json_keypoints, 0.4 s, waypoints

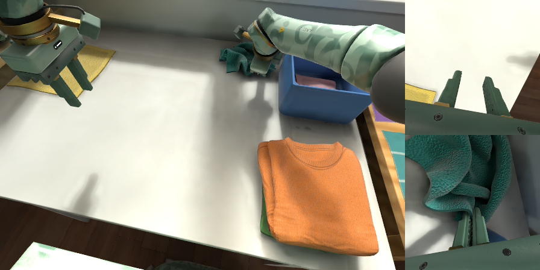R 777 -74 33, 55 -14 -82, 80 -21 57, 3. L 444 314 160, -1 0 -100, -100 0 1, 36. Base. Head 12 57. Camera 214 14 448, 53 11 -84, 20 -98 0
{"right": {"points": [711.2, -56.5, 131.4, 767.8, -71.4, 26.0, 786.3, -76.3, 39.2]}, "left": {"points": [445.4, 313.8, 280.5, 416.1, 314.1, 160.8, 472.2, 314.2, 160.2]}, "base": [0.0, 0.0, 0.000], "head": [0.202, 1.001]}

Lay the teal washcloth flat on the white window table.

{"right": {"points": [571.7, -26.6, 147.7, 614.4, -29.2, 34.9, 635.5, -30.2, 45.4]}, "left": {"points": [445.3, 313.7, 280.6, 416.0, 314.0, 160.9, 472.1, 314.1, 160.3]}, "base": [0.1, -0.2, 0.000]}
